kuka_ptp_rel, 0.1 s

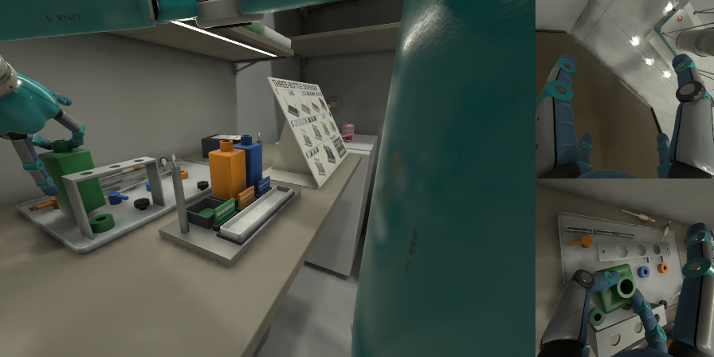R joints 93 38 -88 87 -125 95 22, 600 -213 147, 53 -50 -68, -68 -73 1, 18, tips 0 -16 122, 85 0 117, 0 15 122, -85 0 117. L joints 85 96 -58 114 -66 103 -48, 359 397 277, 0 0 -100, 0 -100 0, 126, tips 0 73 123, 73 0 123, 0 -73 123, -73 0 123. Torso joints 475. Base. Head -60 20. Camera 124 -80 219, 47 -81 -35, -86 -51 0

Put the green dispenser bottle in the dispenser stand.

R: PTP_REL {A1 1.76, A2 3.07, A3 -0.02, A4 4.97, A5 -0.99, A6 -0.86, A7 -2.72}
R: GRIP(2.6)
R: SET_index({index_x -1.8, index_y 0.0, index_z 0.1})
R: SET_ring({ring_x 1.4, ring_y 0.0, ring_z 0.9})
L: PTP_REL {A1 0.03, A2 -0.03, A3 0.01, A4 0.02, A5 0.01, A6 0.02, A7 0.05}
